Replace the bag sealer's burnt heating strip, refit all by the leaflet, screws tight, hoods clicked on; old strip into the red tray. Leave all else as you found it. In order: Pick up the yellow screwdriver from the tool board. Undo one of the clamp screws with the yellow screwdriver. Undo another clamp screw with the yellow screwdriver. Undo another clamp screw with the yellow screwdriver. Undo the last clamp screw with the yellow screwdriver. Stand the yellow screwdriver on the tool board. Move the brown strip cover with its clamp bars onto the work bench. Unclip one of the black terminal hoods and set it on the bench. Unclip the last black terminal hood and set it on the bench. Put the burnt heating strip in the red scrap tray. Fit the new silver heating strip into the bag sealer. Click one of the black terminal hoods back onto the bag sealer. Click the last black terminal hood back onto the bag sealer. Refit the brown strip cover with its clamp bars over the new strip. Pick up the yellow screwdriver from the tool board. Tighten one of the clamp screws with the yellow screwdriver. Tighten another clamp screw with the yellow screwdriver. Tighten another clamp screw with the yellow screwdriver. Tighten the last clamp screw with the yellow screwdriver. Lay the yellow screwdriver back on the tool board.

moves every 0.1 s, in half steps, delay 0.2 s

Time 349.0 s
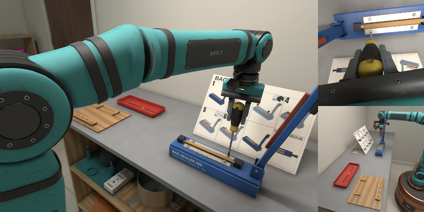C524 R561574388500600499405500532033

R498498498500356500500
R498496498500356500500
R499496498500356500500
R496500498500384500500
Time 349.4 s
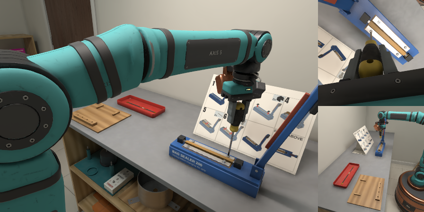C524 R561574388500600499412500453033

R497504497499428502500
R497506500498496501500
R497504499500562500500
R497502499500610500500
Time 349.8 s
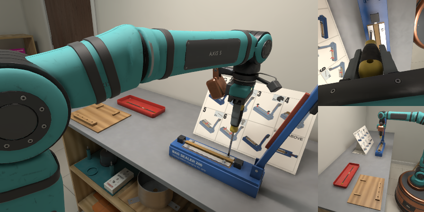C524 R561575388500600499444500417033

R497502500500634500500
R498502499500642500500
R498502499500646500500
R496502499500646500500
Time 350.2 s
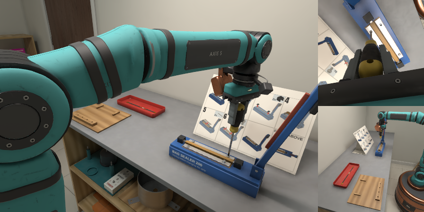C524 R561575388500600499409499459033

R496502500500648500500
R496502500500648500500
R498502501500648500500
R497502499500620500500
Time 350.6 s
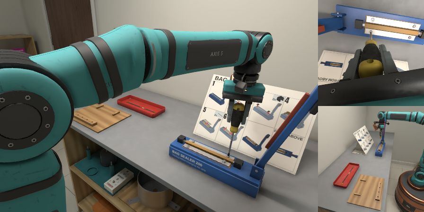C524 R561575388499600499411500546033

R497502500500578500500
hold
hold
hold
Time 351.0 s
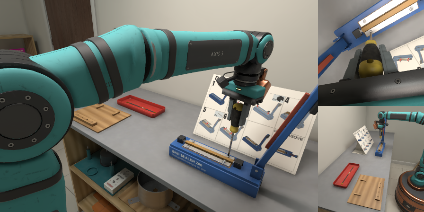C524 R561575388499600499444500583033

hold
R498502499500504500500
R498502499500500500500
R498502499500498500500
R498502499500494500500
R498498499
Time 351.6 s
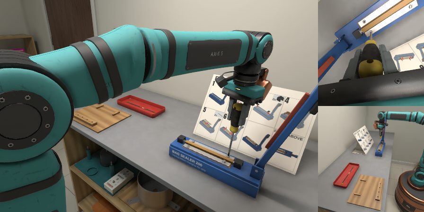C524 R561575388499600499445500584033

R498490499
R497480501
R496472499
R495472497501494498500
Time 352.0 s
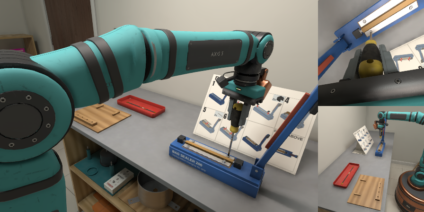C524 R561575388499600499443500582033

R493478495501484498500
R491484491501460498500
R488488486500436500500
R484490482500404500500
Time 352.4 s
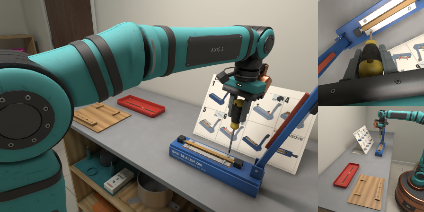C524 R561571388499600500441500581033

R482490476500382500500
R478488474500364500500
R476488472500360500500
R478488475500368500500
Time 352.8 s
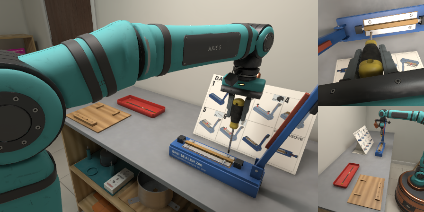C524 R559570386500600499411500546033

R482490477500384500500
R486490482500412500500
R489494487499438502500
R492496493499464502500
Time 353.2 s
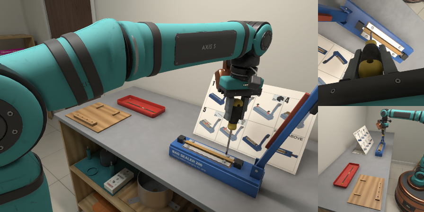C524 R555568381500600500406500467033

hold
hold
hold
R498496499
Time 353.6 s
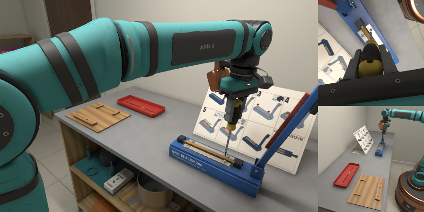C524 R555568380500600499414499448033

hold
R498500499
R497504498
R497512498
R497518498
R498524499
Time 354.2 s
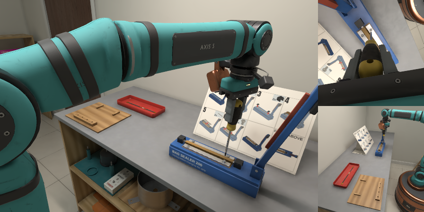C524 R555569380500600499415499448033

R498524499501500498500
R498520499
R497512498
R497506498
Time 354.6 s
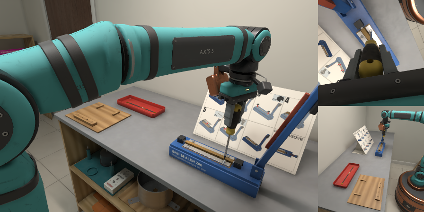C524 R555572380500600499415499448033

hold
R498502499500524500500
R498502499500568500500
R498502499500608500500
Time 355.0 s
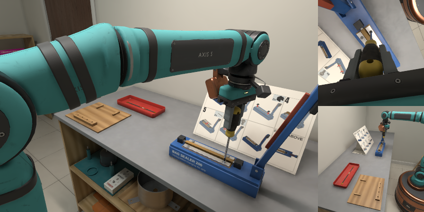C524 R555574380500600500415500448033

R498502499500632500500
R498502499500642500500
R498502500500644500500
R498502500500646500500
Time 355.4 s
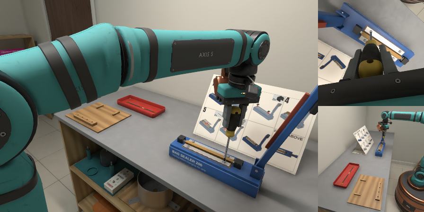C524 R555574380500600499400500502033

R497502499500644500500
R497502499500646500500
R497502500500644500500
R498502499500646500500
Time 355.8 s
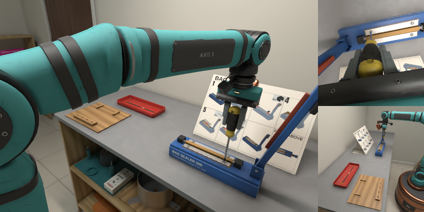C524 R555574380499600500425500566033

R498502499500644500500
R498502500500646500500
R498502500500646500500
R498502500500646500500
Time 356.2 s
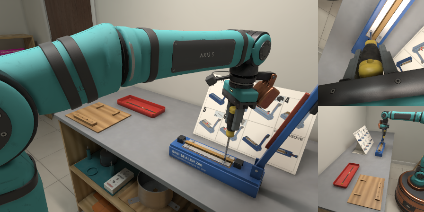C524 R555574380499600500506500600033

R497502499500644500500
R497502499500644500500
R499502499500644500500
R498502499500646500500
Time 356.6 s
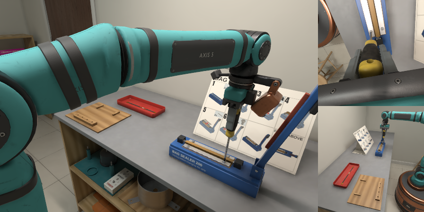C524 R555574380500600501576500565033

R498502499500646500500
R498502498500646500500
R498502498500646500500
R500498498500620500500
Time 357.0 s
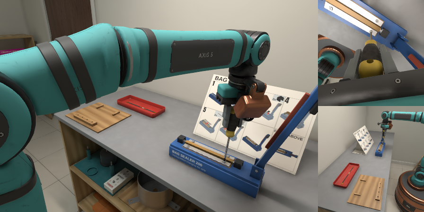C524 R555574380500600500599500490033

R499492498500578500500
R499488498500514500500
R497488497502446499500
R496490498502396499500
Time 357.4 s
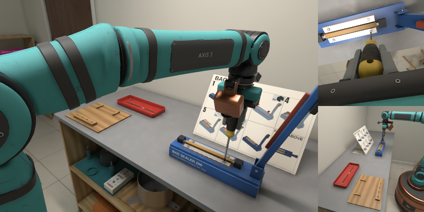C524 R555574380500600500575500434033

R497496500500368500500
R497500499500360500500
R498500501499358498500
R498498498500358498500
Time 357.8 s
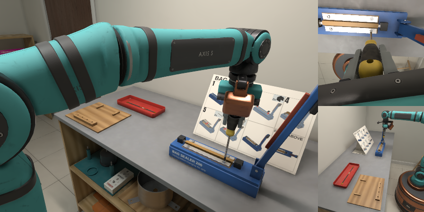C524 R555573380500600501596500473033

R496496500500358498500
R496498499500356500500
R497498498500356500500
R498498499500356500500
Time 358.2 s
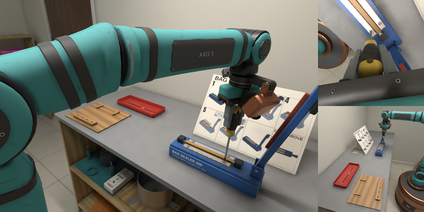C524 R555573380500600501581500558033

R497496500502356499500
R497496499502356499500
R496496499500356500500
R496496498500356500500
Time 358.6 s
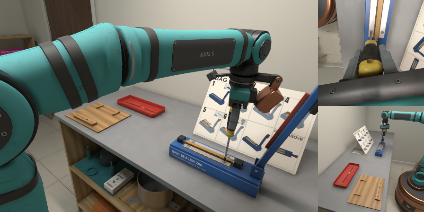C524 R555574380499600500514500599033

R498498498500356500500
R498498499500356500500
R497498498500356500500
R496496499500356500500
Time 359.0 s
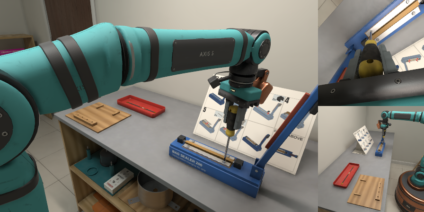C524 R555573380499600499438500578033

R496496498500356500500
R499496498500358500500
R500496498500358500500
R498496498500356500500
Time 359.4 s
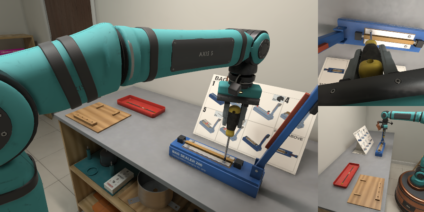C524 R555573380500600499400500509033

R498496500500356500500
R496500498500372500500
R498504499500414500500
R497506497499472501500
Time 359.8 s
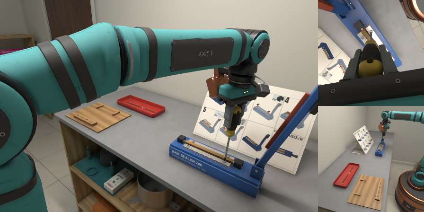C524 R555573380501600499418500443033

R499504498500542500500
R497502500500596500500
R497502500500628500500
R497502500500642500500
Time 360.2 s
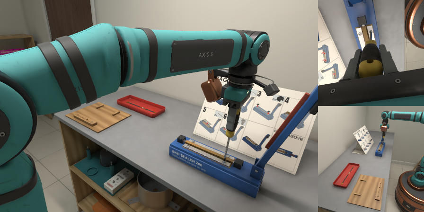C524 R555574380500600499438500422033

R498502499500646500500
R498502499500646500500
R498502500500646500500
R496502500500646500500
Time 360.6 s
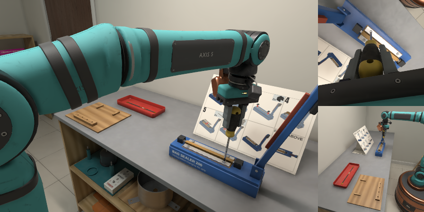C524 R555574380500600499400499494033

R498502499500646498500
R497502499499646498500
R497502500500646500500
R499502499500646500500
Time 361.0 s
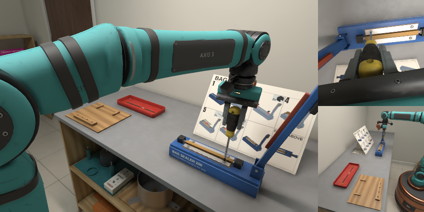C524 R555574380499600499426500568033

R498502499500646500500
R498502499500646500500
R498502500500646500500
R498502500500646500500
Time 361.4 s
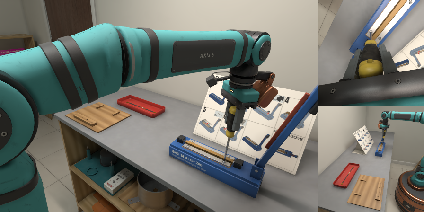C524 R555574380499600500488500599033

R498502499500646500500
R497502499500646500500
R499502498500646500500
R498502499500646500500
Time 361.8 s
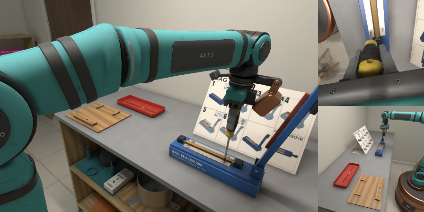C524 R555574380499600501571500571033

R498502499500646500500
R498502499500646500500
R498502498500646500500
R498502498500636500500
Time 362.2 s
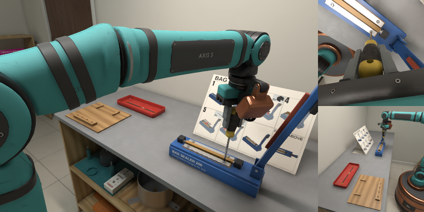C524 R555574380500600501600500498033

R497502499500598500500
hold
R499502498500522500500
hold
